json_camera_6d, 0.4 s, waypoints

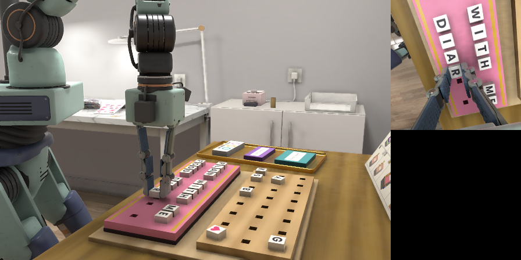R -74 104 747, 0 98 20, 93 8 -36, 22. Base. Camera 307, 0 -98 -20
{"arm": {"position": [-0.074, 0.104, 0.747], "rotation": [0.364, -0.185, 0.913, 0.931, 0.077, -0.356], "gripper": 0.022}, "base": [0.000, 0.000, 0.000]}

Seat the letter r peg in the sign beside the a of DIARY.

{"arm": {"position": [-0.074, 0.123, 0.751], "rotation": [0.365, -0.186, 0.912, 0.931, 0.077, -0.357], "gripper": 0.014}, "base": [0.000, 0.000, 0.000]}
